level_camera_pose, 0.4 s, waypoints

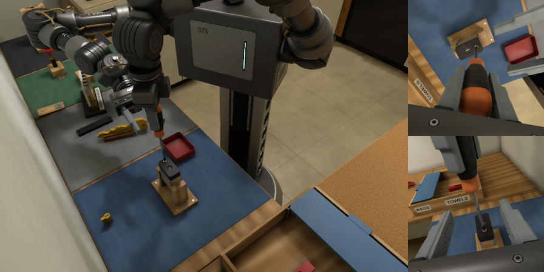R -166 553 582, 53 26 -81, -84 0 -55, 60. L -136 497 536, 0 100 -1, 4 1 100, 29. Base. Camera 1689, -3 72 69, 100 4 0
R458638396553526419416500445060 L466624384500600499504501600029 B500500500

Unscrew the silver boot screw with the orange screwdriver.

R459638396553525419416500445060 L466625384500600500419500558000
